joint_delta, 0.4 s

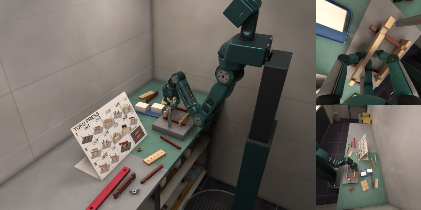R joints 17 16 126 0 -104 162, 436 -141 111, -7 -18 -98, -100 6 6, 16, tips 0 -15 154, 15 8 154, -15 9 155. Torso joints 681. Base. Camera -165 1155 1001, 41 -75 -53, -88 -47 -1

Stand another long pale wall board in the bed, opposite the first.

R500485493498517500485t500511495i494496497m504498498
